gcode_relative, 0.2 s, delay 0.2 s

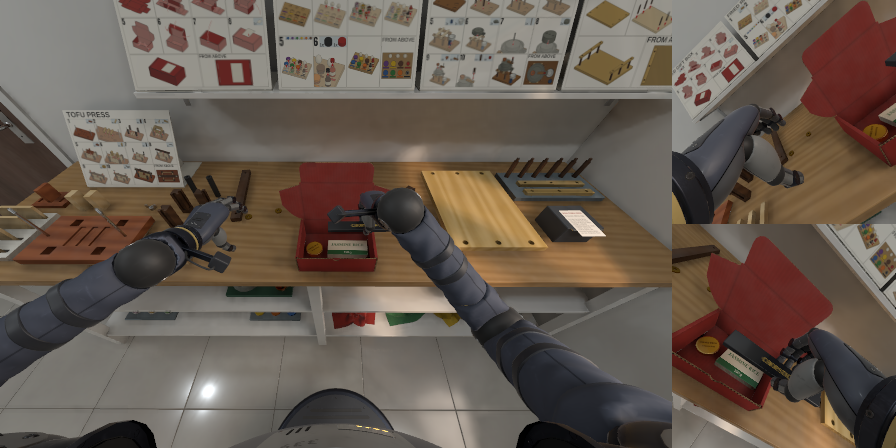R 523 -77 1036, 15 1 -99, 98 9 15, 22, tips 17 27 124, 22 63 125, 5 63 125, -12 62 122, -28 60 109. L 497 244 1048, 46 -8 -88, -87 16 -47, 81, tips 15 1 124, 21 -95 125, 4 -94 125, -12 -95 122, -27 -96 107. Base. Head 0 48. Camera 128 -1 1472, 67 0 -74, 0 -100 0

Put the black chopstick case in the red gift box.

T1 G91 G1 X18.4 Y20.8 Z-24.1 A-0.7 B2.4 C-0.4 S6.7
T2 G91 G1 X0.0 Y0.0 Z0.0 A0.0 B0.0 C0.0 S80.8
